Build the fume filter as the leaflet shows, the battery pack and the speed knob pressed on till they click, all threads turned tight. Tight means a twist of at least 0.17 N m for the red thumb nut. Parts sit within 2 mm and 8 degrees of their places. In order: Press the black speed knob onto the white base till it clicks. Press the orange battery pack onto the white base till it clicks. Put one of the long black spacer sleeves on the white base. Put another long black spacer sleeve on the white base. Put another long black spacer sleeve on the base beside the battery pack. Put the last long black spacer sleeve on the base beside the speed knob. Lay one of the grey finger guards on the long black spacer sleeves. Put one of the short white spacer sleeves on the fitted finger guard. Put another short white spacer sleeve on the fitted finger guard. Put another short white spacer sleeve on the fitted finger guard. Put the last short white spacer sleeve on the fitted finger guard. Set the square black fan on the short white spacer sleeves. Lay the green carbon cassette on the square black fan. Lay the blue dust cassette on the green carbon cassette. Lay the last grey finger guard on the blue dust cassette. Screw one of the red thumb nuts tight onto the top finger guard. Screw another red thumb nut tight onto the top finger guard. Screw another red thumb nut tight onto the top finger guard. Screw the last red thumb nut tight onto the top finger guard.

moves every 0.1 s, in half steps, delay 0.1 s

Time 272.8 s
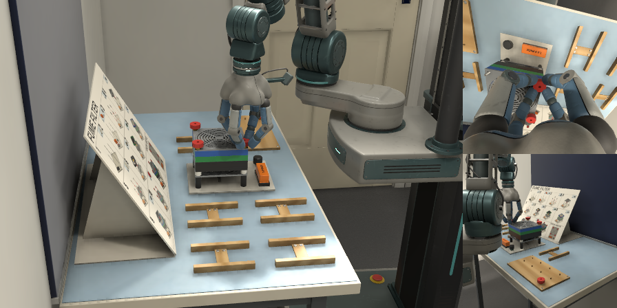C526 R509644562499600500446500416019t500481657i519500658m500519657r481500657e547549616

R500498500499622498500
R500498500500622500500
R501498502500622500500
R501498502500622500500e500504504
R501498502498622501500
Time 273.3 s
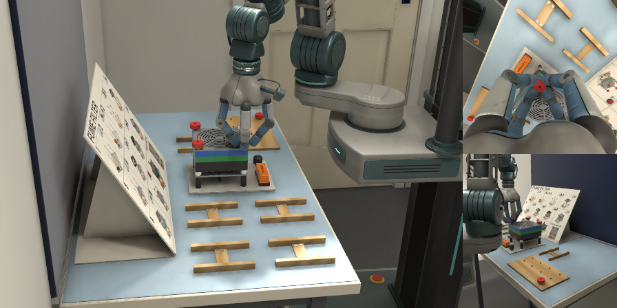C526 R509644562500600501401500512019t500481657i519500658m500519657r481500657e546549616

R501498502498624501500
R500498500500624500500
R500498500500622500500
R500498500500622500500
R500498500500624500500
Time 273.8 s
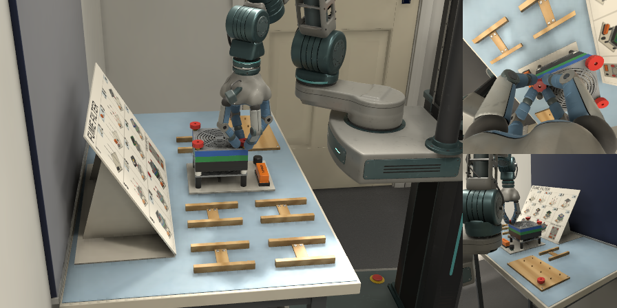C526 R509644562500600500467500595020t500480657i519500658m500519657r481500657e546549616

R500500500500598500500
R500500500500550500500
hold
hold
R500500500500498500500t500506497i490500495m500490495r510500495
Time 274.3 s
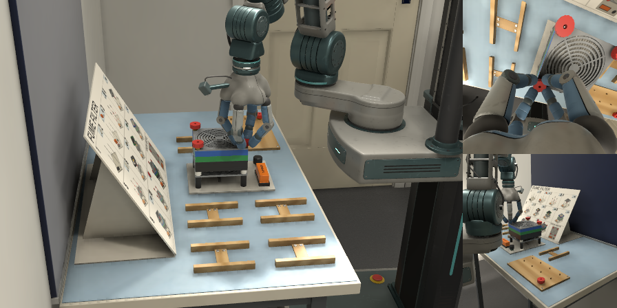C526 R509644562500600500533500594018t500481657i518500658m500519657r481500657e546549616

R500500500500496500500t500502499i496500498m500497498r504500498
Rt500499500i501500500m500501500r499500500
R500500500500494500500t500497500i503500500m500503500r497500500
R500500500500454500500t500495500i505500500m500505500r495500500
R500500500500408500500
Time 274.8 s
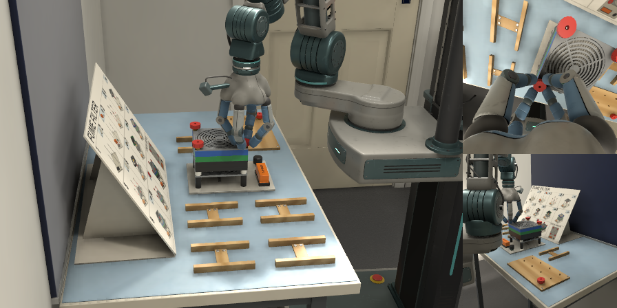C526 R509644562500600500529500596022t500480657i520500658m500520657r479500657e546549616

R500500500500386500500i504500500
R500500500500384500500t500504500i494500499m500496500r505500500
R500500500500384500500t500504500i494500499r505500500
R500498500500390500500
R500498500500430500500t500504500i498500500m500495500r505500500
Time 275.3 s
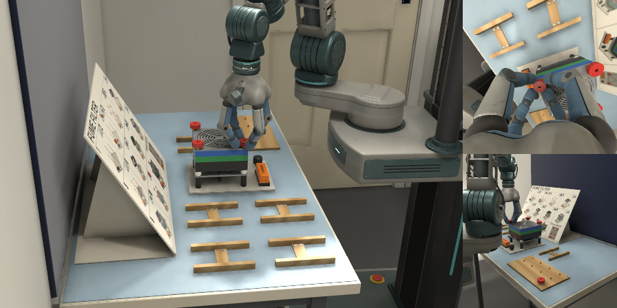C526 R509644562500600500438500578024t500479657i520500657m500521657r479500657e546549616

R501500502500474500500t500501500i498500499m500498499r503500499
Rt500504498i492500496m500493497r508500496
R500500500t500507496i486500493m500488494r513500493
R500500500500508500500t500509495i484500492m500486493r514500493
R500500500500546500500t500508496i485500493e499506503
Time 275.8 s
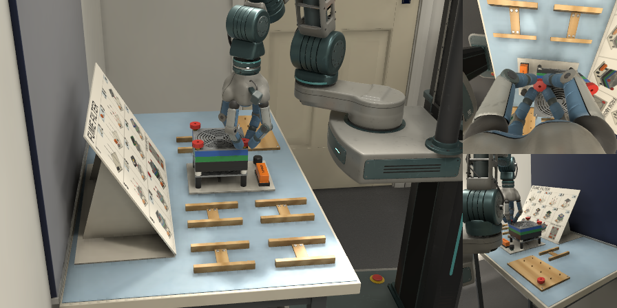C526 R509644562500600500417500555021t500480657i520500657m500520657r480500657e547549616

R500498500500582500500
R500498500500564500500
Rm500489494
R502500499500504500500
hold
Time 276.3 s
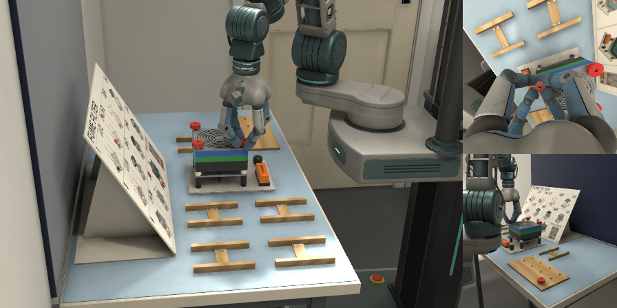C526 R509644562500600501446499584018t500481656i518500657m500518657r481500657e546549616

hold
R501498502500534500500
R501498502500562500500
R500500500500548500500
hold
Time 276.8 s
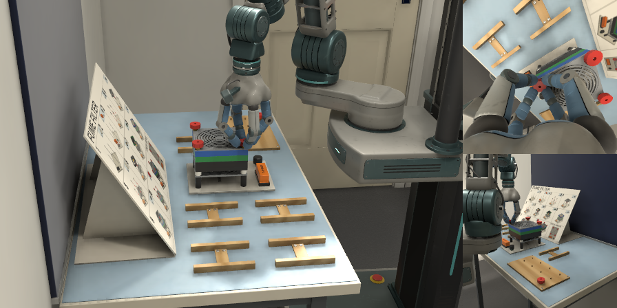C526 R509644562500600501466499594019t500481656i518500657m500518657r481500657e546549616

hold
R500500500500502500500
hold
Rt500505498i490500495m500491496r510500495
Rt500502500i497500499m500497499r503500499
R500498500500500500500t500499500i501500500m500501500r499500500
Rt500497500i503500500m500503500r497500500
Rt500495500i505500500m500505500r495500500
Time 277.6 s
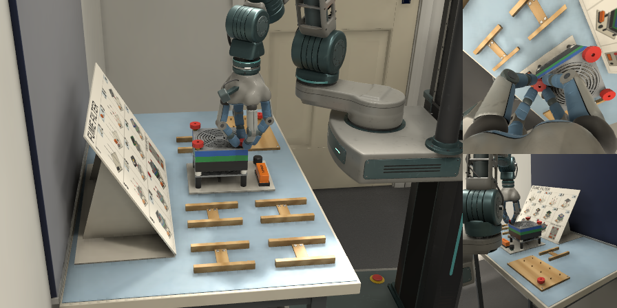C526 R509644562500600501472499596021t500480657i520500657m500520657r480500658e546549616

Rt500493500i507500500m500506500r493500500
Rt500495501
R501498502r497500500
R502486503500498500500
R502468508500496500500
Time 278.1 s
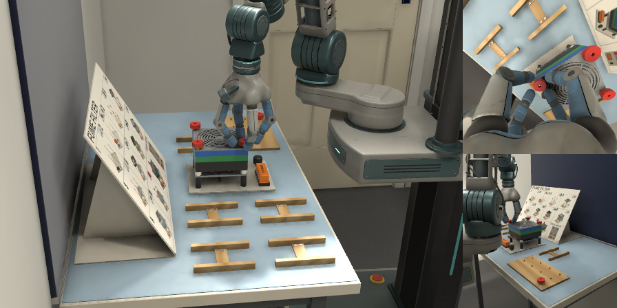C526 R509643562500600501473499596034t500473657i527500657m500526657r473500658e546549616

R503442526498486501500
R506424552500472500500
R511432581500458500500
R514454600502446499500
R517478612502438499500
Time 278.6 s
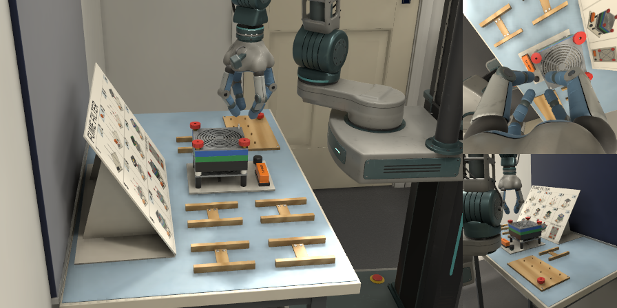C526 R511628575499600500450500587035t500473657i527500657m500526657r473500658e554546628

R516494619502436499500
R515500622502436499500
R515500622502434499500
R516500619502434499500
R516502619502434499500
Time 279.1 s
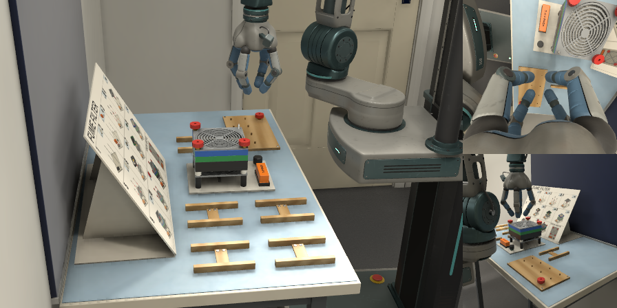C526 R515626604499600500413500549035t500473657i527500657m500526657r473500658e571546648

R515516618502436499500
R514534616502438499500
R513558610503440501500
R512574601503444501500
R512582596503448501500
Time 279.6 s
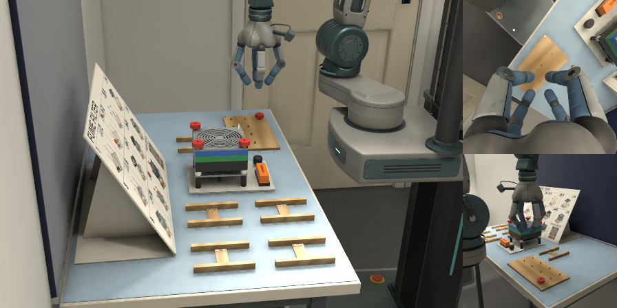C526 R519635637500600499401500488035t500473657i527500657m500526657r473500658e586547653

R511584594503450501500
R511588590503452501500
R510586579500456500500e455506518
R506568561500468500500e463508523
R503546539501480502500
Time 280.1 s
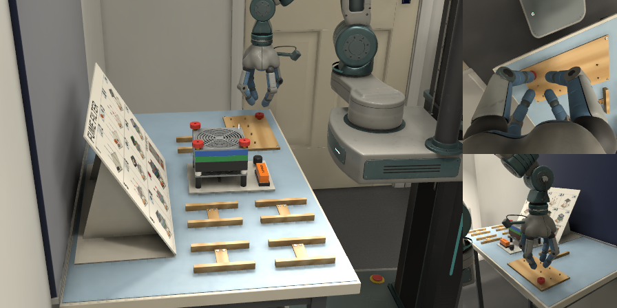C526 R522657660501600499415500447035t500473657i527500657m500526657r473500658e579546655

R500522516504490503500
R500508504503496501500
hold
hold
R497510499
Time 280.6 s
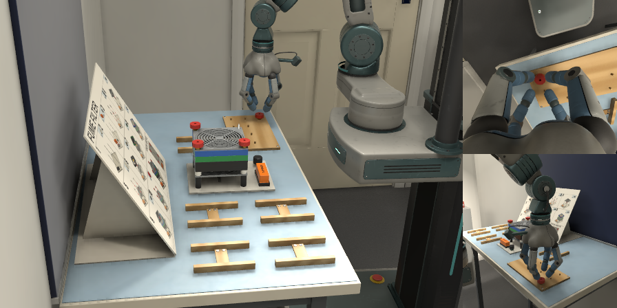C526 R523662664500600500419500441035t500473657i527500657m500526657r473500658e575547657

R497520499
R498528501
R498530501
R500524500
R502514499
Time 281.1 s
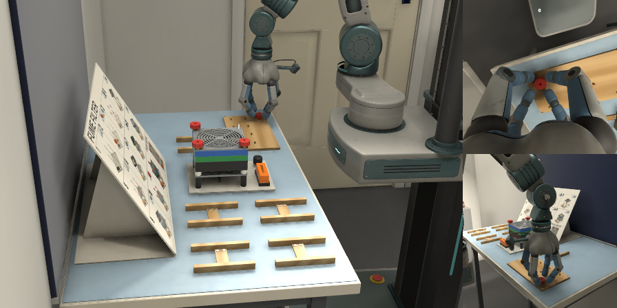C526 R522668664500600500419500441035t500473657i527500657m500526657r473500658e571548657

R502506499
hold
hold
Rt500505500i495500500m500496500r505500500
hold
Rt500505500i495500500m500496500r505500500
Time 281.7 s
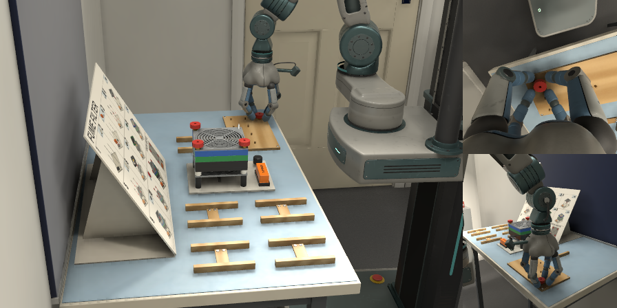C526 R523669664500600500419500441033t500474658i527500657m500526657r474500658e569549657

Rt500505500i495500500m500496500r505500500
Rt500505500i495500500m500496500r505500500
Rt500505500i495500500m500496500r505500500
Rt500501500i497500500m500498500r503500500
Rt500504498i494500497m500495498r506500497
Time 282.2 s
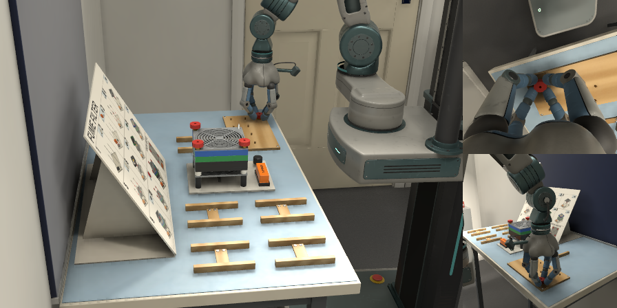C526 R523669664500600500419500441021t500481658i520500658m500521658r480500658e569549657

Rt500507496i488500494m500489495r512500494
R500502500t500510494i484500491m500485492r516500491
Rt500509495i485500492
hold
hold
